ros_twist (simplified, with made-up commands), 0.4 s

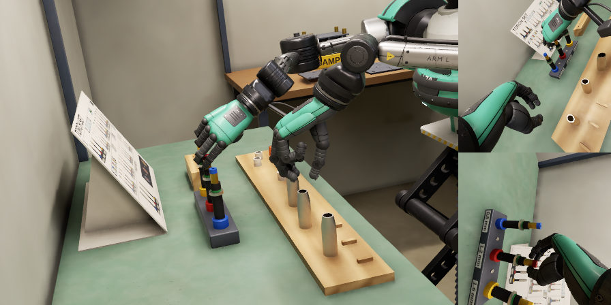R 646 5 134, 51 -48 -71, 68 73 0, 16, tips 15 32 124, 24 63 125, 6 64 124, -10 40 66, -21 39 59. L 523 288 180, -1 1 -100, -86 50 1, 18, tips 15 -31 124, 24 -63 125, 7 -63 125, -10 -40 66, -22 -39 59. Base. Camera 774 1107 519, -15 -93 -32, -97 20 -12

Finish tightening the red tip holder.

right_twist: {linear: {x: 0.000, y: 0.000, z: 0.000}, angular: {x: 0.00, y: 0.00, z: -0.01}}
right_gripper: {position: 0.000}
right_thumb: {thumb_x: 0.007, thumb_y: 0.065, thumb_z: -0.029}
right_index: {index_x: -0.006, index_y: -0.036, index_z: -0.013}
right_middle: {middle_x: -0.002, middle_y: -0.034, middle_z: -0.013}
right_ring: {ring_x: 0.000, ring_y: 0.000, ring_z: -0.011}
right_little: {little_x: 0.002, little_y: 0.000, little_z: -0.007}
left_twist: {linear: {x: 0.000, y: 0.000, z: 0.000}, angular: {x: 0.00, y: 0.00, z: 0.00}}
left_gripper: {position: 0.018}
left_thumb: {thumb_x: 0.000, thumb_y: 0.000, thumb_z: 0.000}
left_index: {index_x: 0.000, index_y: 0.000, index_z: 0.000}
left_middle: {middle_x: 0.000, middle_y: 0.000, middle_z: 0.000}
left_ring: {ring_x: 0.000, ring_y: 0.000, ring_z: 0.000}
left_little: {little_x: 0.000, little_y: 0.000, little_z: 0.000}
cmd_vel: {linear: {x: 0.000, y: 0.000}, angular: {z: 0.000}}
